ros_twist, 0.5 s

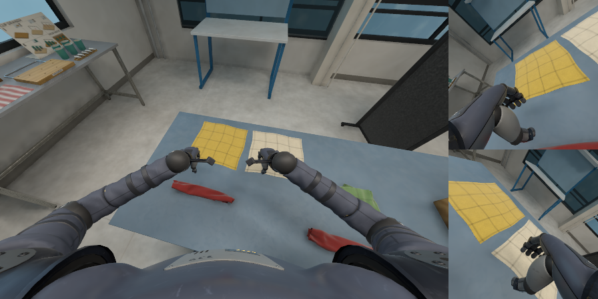R 467 -174 112, 0 0 -100, 100 -1 0, 55, tips 15 12 125, 21 82 125, 4 82 125, -12 82 121, -28 84 109. L 473 130 113, 0 0 -100, -100 1 0, 54, tips 14 -12 125, 21 -81 125, 4 -81 126, -12 -82 122, -27 -84 109. Base. Head 0 54. Camera 123 0 715, 58 0 -81, 0 -100 0

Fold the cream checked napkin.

right_twist: {linear: {x: 0.001, y: 0.001, z: 0.000}, angular: {x: 0.00, y: 0.00, z: 0.00}}
right_gripper: {position: 0.055}
right_thumb: {thumb_x: 0.000, thumb_y: 0.000, thumb_z: 0.000}
right_index: {index_x: 0.000, index_y: 0.000, index_z: 0.000}
right_middle: {middle_x: 0.000, middle_y: 0.000, middle_z: 0.000}
right_ring: {ring_x: 0.000, ring_y: 0.000, ring_z: 0.000}
right_little: {little_x: 0.000, little_y: 0.000, little_z: 0.000}
left_twist: {linear: {x: 0.000, y: 0.001, z: 0.000}, angular: {x: 0.00, y: 0.00, z: 0.00}}
left_gripper: {position: 0.055}
left_thumb: {thumb_x: 0.000, thumb_y: 0.000, thumb_z: 0.000}
left_index: {index_x: 0.000, index_y: 0.000, index_z: 0.000}
left_middle: {middle_x: 0.000, middle_y: 0.000, middle_z: 0.000}
left_ring: {ring_x: 0.000, ring_y: 0.000, ring_z: 0.000}
left_little: {little_x: 0.000, little_y: 0.000, little_z: 0.000}
cmd_vel: {linear: {x: 0.032, y: -0.003}, angular: {z: -0.377}}
head: {pan: 0.00, tilt: 0.00}
